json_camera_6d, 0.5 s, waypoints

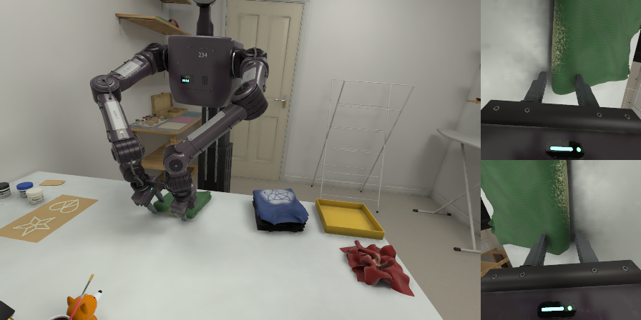R -325 179 966, 18 70 69, -28 71 -64, 45. L -203 199 935, -5 66 75, 29 -71 64, 45. Base. Camera 548, 7 -94 -34
{"right": {"position": [-0.325, 0.179, 0.966], "rotation": [0.941, 0.079, -0.329, -0.285, 0.711, -0.642], "gripper": 0.045}, "left": {"position": [-0.203, 0.199, 0.935], "rotation": [-0.957, -0.246, 0.153, 0.286, -0.713, 0.641], "gripper": 0.045}, "base": [0.000, 0.000, 0.000]}

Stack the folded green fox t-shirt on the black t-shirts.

{"right": {"position": [-0.324, 0.181, 0.969], "rotation": [0.941, 0.080, -0.329, -0.285, 0.711, -0.643], "gripper": 0.045}, "left": {"position": [-0.203, 0.202, 0.939], "rotation": [-0.957, -0.247, 0.153, 0.286, -0.712, 0.641], "gripper": 0.045}, "base": [0.000, 0.000, 0.000]}
